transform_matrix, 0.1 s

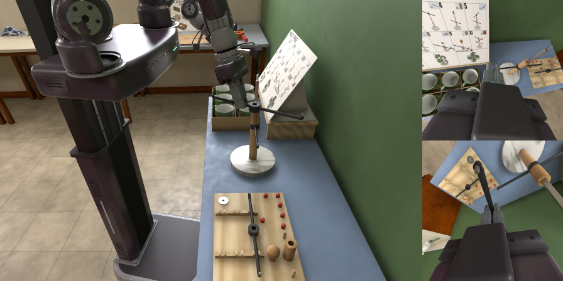R 366 -17 323, 30 -15 -94, 26 96 -7, 8. L 311 286 369, 77 -9 -63, -11 -99 1, 4. Base. Camera 446 -699 686, -20 79 -58, 97 22 -4
right matrix: -0.917 0.262 0.299 0.366 0.227 0.963 -0.148 -0.017 -0.327 -0.067 -0.943 0.323; gripper: 0.008
left matrix: 0.628 -0.109 0.771 0.311 -0.064 -0.994 -0.088 0.286 0.776 0.005 -0.631 0.369; gripper: 0.004
base: 0.000 0.000 0.000

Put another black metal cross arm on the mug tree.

right matrix: -0.940 0.031 0.341 0.361 0.019 0.999 -0.037 0.018 -0.341 -0.028 -0.939 0.369; gripper: 0.000
left matrix: 0.628 -0.108 0.771 0.311 -0.065 -0.994 -0.087 0.286 0.776 0.005 -0.631 0.369; gripper: 0.007
